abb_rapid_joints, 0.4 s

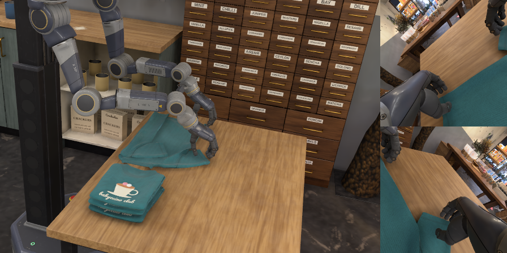R joints 8 33 -31 59 22 -51 -9, 610 -75 828, 1 1 -100, 90 44 1, 30, tips 15 24 124, 21 69 125, 4 69 125, -13 70 122, -28 72 110. L joints 19 16 -31 80 -1 -58 14, 551 169 827, 1 0 -100, -100 -1 -1, 29, tips 15 -25 124, 21 -69 126, 4 -69 125, -13 -69 122, -27 -72 110. Torso joints 663. Base. Camera 884 -1492 1642, -20 87 -44, 96 27 9
T_ROB_R: MoveAbsJ [7.8,33.0,-31.0,59.5,22.1,-51.3,-9.4], vmax, fine, tool0;
T_ROB_R: g_MoveTo 30.2;
T_ROB_R: Set_thumb [15.3,24.2,124.4];
T_ROB_R: Set_index [21.1,69.3,125.3];
T_ROB_R: Set_middle [4.1,69.4,125.1];
T_ROB_R: Set_ring [-12.7,69.8,121.7];
T_ROB_R: Set_little [-27.7,71.6,109.7];
T_ROB_L: MoveAbsJ [19.1,16.2,-30.6,80.4,-0.7,-57.5,14.0], vmax, fine, tool0;
T_ROB_L: g_MoveTo 29.1;
T_ROB_L: Set_thumb [15.1,-24.6,124.3];
T_ROB_L: Set_index [21.0,-68.9,125.6];
T_ROB_L: Set_middle [4.0,-68.7,125.5];
T_ROB_L: Set_ring [-12.6,-69.3,121.8];
T_ROB_L: Set_little [-27.2,-71.7,109.6];
Set_torso [663.4];
Set_base [0.0,0.0,0.0];

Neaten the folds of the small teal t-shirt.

T_ROB_R: MoveAbsJ [7.5,32.9,-30.9,58.3,22.1,-49.9,-9.6], vmax, fine, tool0;
T_ROB_R: g_MoveTo 30.4;
T_ROB_R: Set_thumb [15.4,23.9,124.4];
T_ROB_R: Set_index [21.1,69.6,125.1];
T_ROB_R: Set_middle [3.9,69.9,124.4];
T_ROB_R: Set_ring [-12.7,69.7,121.7];
T_ROB_R: Set_little [-27.7,71.5,109.7];
T_ROB_L: MoveAbsJ [19.1,16.0,-30.5,79.5,-0.8,-56.3,14.1], vmax, fine, tool0;
T_ROB_L: Set_thumb [15.3,-24.5,124.5];
T_ROB_L: Set_index [21.0,-68.3,125.9];
T_ROB_L: Set_middle [4.0,-68.6,125.2];
T_ROB_L: Set_ring [-12.7,-69.5,121.8];
T_ROB_L: Set_little [-27.5,-72.4,109.6];
Set_base [0.0,-0.3,0.0];
